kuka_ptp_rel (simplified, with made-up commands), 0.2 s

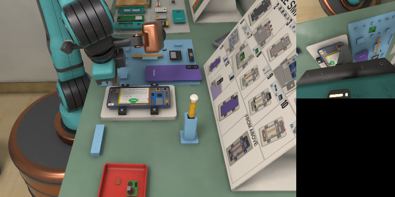R joints 41 -17 122 14 90 -65, 365 -190 909, -3 36 -93, -37 86 34, 0. Camera 679 -702 1364, -30 69 -66, 93 37 -3

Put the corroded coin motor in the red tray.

PTP_REL {A1 -0.39, A2 0.16, A3 -0.08, A4 -0.84, A5 0.14, A6 0.96}
